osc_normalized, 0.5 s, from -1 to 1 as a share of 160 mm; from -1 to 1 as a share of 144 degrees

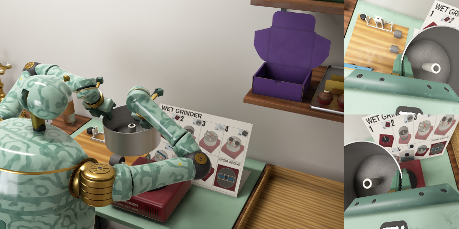R 512 -133 314, 56 8 -83, 15 -99 0, 4. L 476 75 315, 55 10 -83, 17 -99 0, 4. Base. Camera -576 -970 1133, 71 50 -49, 57 -82 -2

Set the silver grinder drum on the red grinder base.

[-0.060, -0.479, -0.028, 0.002, 0.001, 0.004, 1.00, -0.072, -0.484, -0.027, 0.000, -0.002, 0.003, 1.00, 0.000, 0.000, 0.000]
